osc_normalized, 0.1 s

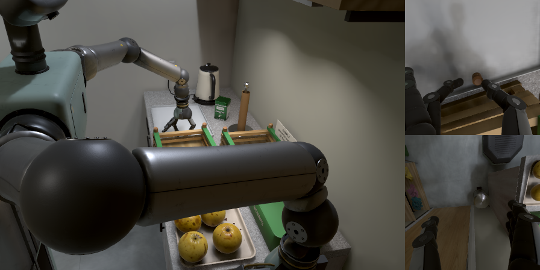R 504 -452 303, 0 0 -100, 0 100 0, 126, tips 0 -75 145, 23 74 147, 0 74 147, -23 74 147. L 508 617 37, 7 -3 -100, 93 -36 7, 34, tips 0 26 145, 23 -102 129, 0 -25 146, -23 -102 130. Base. Camera 273 -720 863, 21 83 -53, 98 -21 5

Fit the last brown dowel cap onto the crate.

[0.000, 0.000, 0.000, 0.000, 0.000, 0.000, -1.00, 0.000, 0.000, 0.000, 0.000, 0.000, 0.000, 0.000, 0.000, 0.000, 0.000, 0.000, 0.000, 0.009, -0.004, 0.007, 0.013, 0.030, 0.106, 0.47, 0.000, 0.000, 0.000, 0.000, 0.000, 0.000, 0.000, 0.000, 0.000, 0.000, 0.000, 0.000, 0.000, 0.000, 0.000]
